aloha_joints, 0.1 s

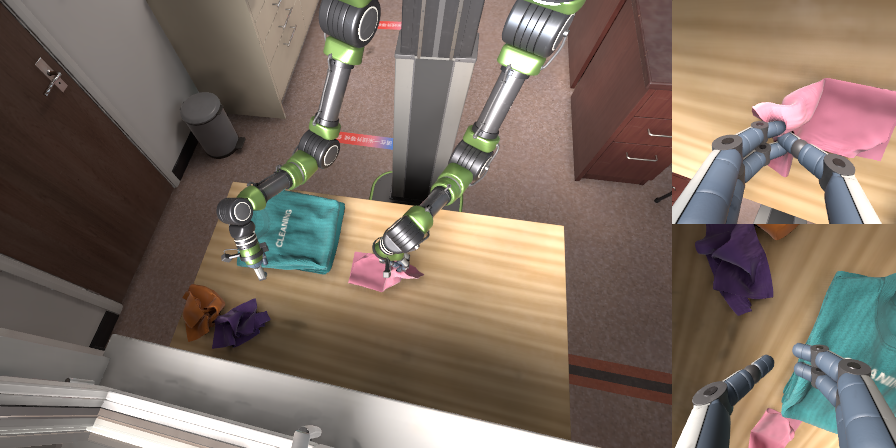R joints 26 26 86 34 -84 128, 636 -422 944, 7 0 -100, -86 -50 -6, 20, tips 0 -19 145, 12 18 147, -12 18 147. L joints -27 20 87 23 -94 121, 533 -24 882, 0 25 -97, 0 -97 -25, 0, tips 0 2 144, 12 -7 146, -12 -2 144. Torso joints 648. Base. Camera 951 5 2022, -41 -19 -89, -21 97 -11
[-0.473, 0.357, 1.516, 0.397, -1.647, 2.118, 0.00, 0.000, 0.002, 0.144, 0.012, -0.007, 0.146, -0.012, -0.002, 0.144, 0.459, 0.458, 1.502, 0.596, -1.472, 2.234, 0.16, 0.000, -0.019, 0.145, 0.012, 0.018, 0.147, -0.012, 0.018, 0.147, 0.648, 0.000, 0.000, 0.000]

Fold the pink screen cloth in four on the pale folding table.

[-0.538, 0.412, 1.471, 0.317, -1.671, 2.172, 0.00, 0.000, -0.024, 0.126, 0.012, 0.016, 0.134, -0.012, 0.014, 0.135, 0.459, 0.458, 1.502, 0.596, -1.472, 2.234, 0.16, 0.000, -0.020, 0.146, 0.012, 0.018, 0.147, -0.012, 0.019, 0.147, 0.648, 0.000, 0.000, 0.000]
